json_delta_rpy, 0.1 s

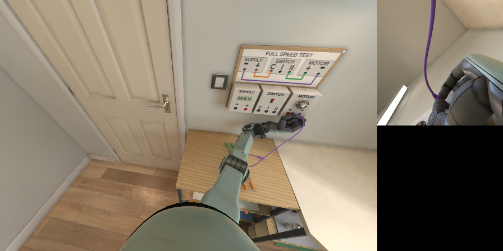R 622 -571 288, 8 -44 89, -17 -89 -42, 0, tips 26 46 128, 24 69 131, 8 54 75, -14 52 67. Base. Camera 111 1 705, 71 1 -70, 2 -100 0

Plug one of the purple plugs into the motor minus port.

{"arm": {"position": {"x": -1.3, "y": 1.2, "z": -2.0}, "thumb": {"thumb_x": -0.3, "thumb_y": -7.0, "thumb_z": 3.1}, "index": {"index_x": -1.1, "index_y": 6.1, "index_z": 3.0}}}
